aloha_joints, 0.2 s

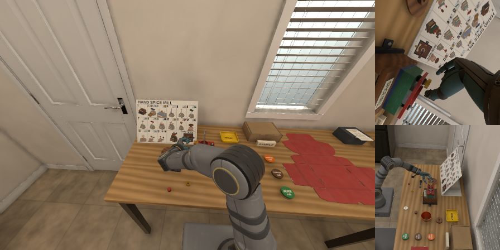R joints -25 25 22 113 -101 69 55, 503 170 152, 47 -81 -34, 87 50 0, 32, tips 13 9 104, 13 70 105, 5 37 62. Torso joints 538. Base. Camera 25 165 662, 78 5 -63, 6 -100 0
[-0.440, 0.429, 0.389, 1.969, -1.769, 1.208, 0.962, 0.39, 0.013, 0.009, 0.104, 0.013, 0.070, 0.105, 0.005, 0.037, 0.062, 0.538, 0.000, 0.000, 0.000]

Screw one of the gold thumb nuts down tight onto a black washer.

[-0.405, 0.358, 0.382, 2.073, -1.865, 1.097, 1.007, 0.40, 0.013, 0.009, 0.104, 0.013, 0.070, 0.105, 0.005, 0.037, 0.062, 0.538, 0.000, 0.000, 0.000]
